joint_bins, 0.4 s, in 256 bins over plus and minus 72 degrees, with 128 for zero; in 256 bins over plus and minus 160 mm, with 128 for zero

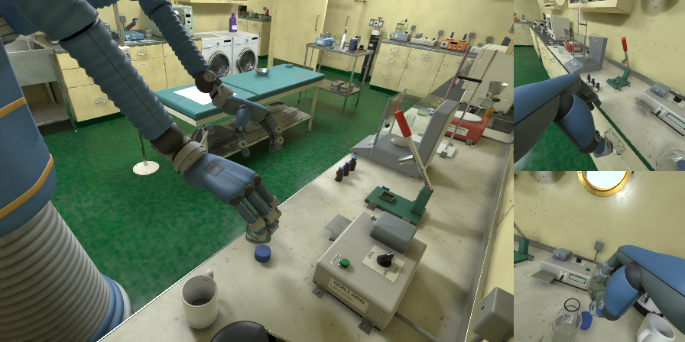R joints 118 -11 15 90 62 54 -12, 870 -177 1035, 49 -7 -87, 62 -67 40, 56, tips 26 33 198, 37 113 200, 7 116 200, -22 109 194. L joints 113 24 28 87 10 15 1, 898 184 1044, 25 -59 -77, -92 -39 0, 104, tips 26 -9 198, 37 -139 200, 7 -140 200, -22 -141 194. Torso joints 399. Camera 801 -706 1541, 8 83 -56, 100 -5 6

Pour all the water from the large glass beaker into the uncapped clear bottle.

128 131 132 128 127 131 123 69 128 128 128 128 128 128 128 128 128 128 128 128 128 128 128 128 128 128 128 173 128 128 128 128 128 128 128 128 128 128 128 128 127
